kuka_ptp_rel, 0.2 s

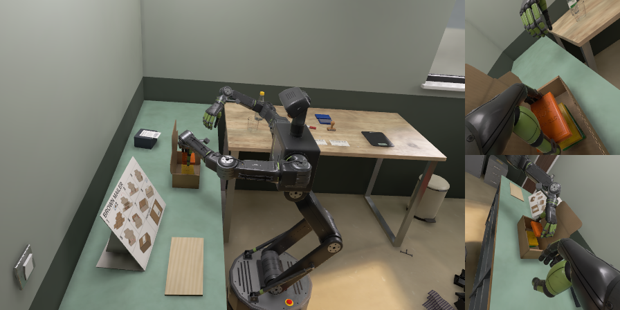R joints 6 82 16 98 118 -80 -45, 404 -407 200, 11 14 -98, 56 81 17, 36, tips 15 21 124, 21 72 125, 4 72 125, -13 73 121, -28 75 110. L joints 87 -5 -82 50 108 -58 -40, 538 -179 120, 1 -11 -99, -5 99 -11, 96, tips 15 15 122, 21 -97 127, 4 -95 125, -13 -95 122, -28 -107 100. Torso joints 401. Base. Camera 498 1510 1130, -10 -86 -50, -99 7 9

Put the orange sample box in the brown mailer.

R: PTP_REL {A1 -0.03, A2 -0.09, A3 0.02, A4 -0.14, A5 -0.02, A6 -0.07, A7 -0.14}
R: GRIP(35.8)
L: PTP_REL {A1 -0.16, A2 -0.22, A3 -0.92, A4 -0.47, A5 0.73, A6 0.65, A7 -0.58}
L: GRIP(80.8)
